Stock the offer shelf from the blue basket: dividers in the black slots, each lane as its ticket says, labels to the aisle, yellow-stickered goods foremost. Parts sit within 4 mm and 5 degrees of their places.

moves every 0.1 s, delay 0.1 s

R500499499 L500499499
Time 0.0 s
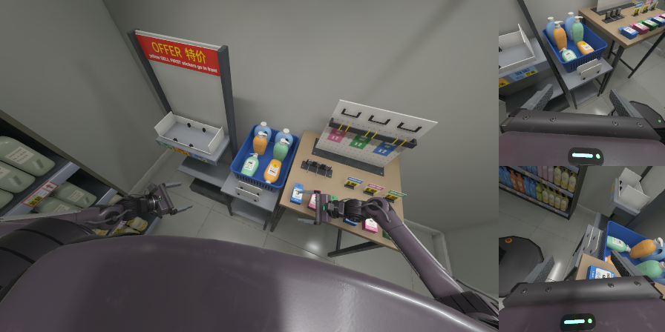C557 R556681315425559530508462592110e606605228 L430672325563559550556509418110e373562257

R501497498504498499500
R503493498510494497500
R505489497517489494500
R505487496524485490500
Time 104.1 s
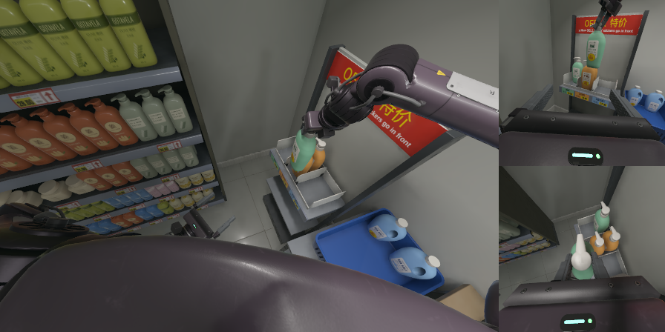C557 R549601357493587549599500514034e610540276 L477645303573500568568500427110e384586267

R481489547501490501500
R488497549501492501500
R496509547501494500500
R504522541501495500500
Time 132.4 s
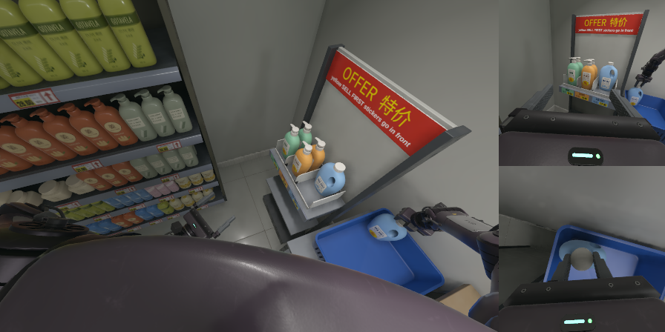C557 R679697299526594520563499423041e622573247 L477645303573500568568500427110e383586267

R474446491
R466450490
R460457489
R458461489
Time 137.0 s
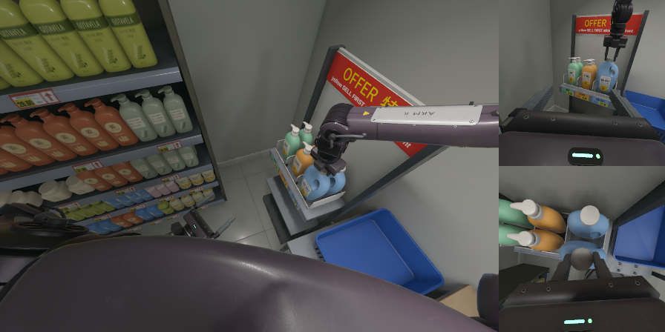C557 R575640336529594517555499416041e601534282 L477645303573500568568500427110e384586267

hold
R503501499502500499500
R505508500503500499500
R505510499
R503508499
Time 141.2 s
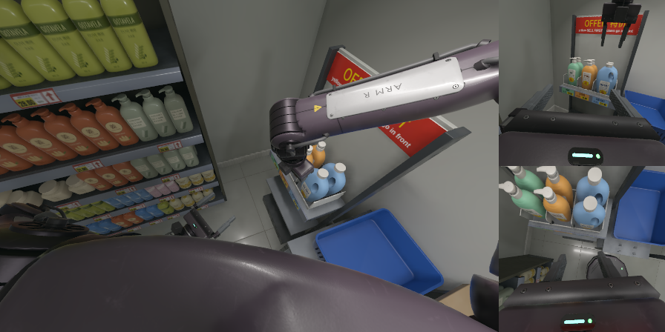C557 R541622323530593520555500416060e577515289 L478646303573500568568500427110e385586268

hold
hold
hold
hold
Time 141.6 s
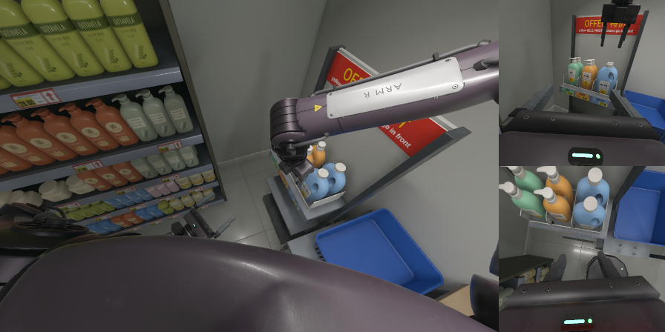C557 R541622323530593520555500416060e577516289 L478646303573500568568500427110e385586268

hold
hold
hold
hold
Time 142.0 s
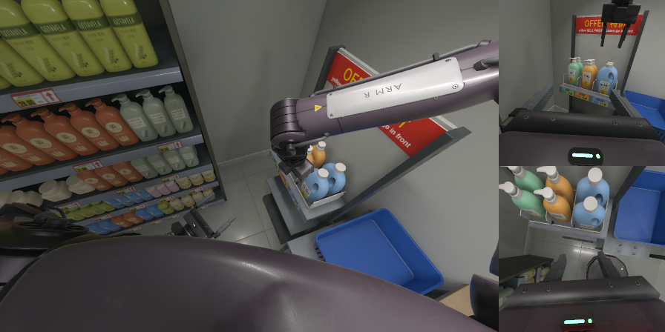C557 R541622323530593520555500416060e577516289 L478646303573500568568500427110e385586268

done
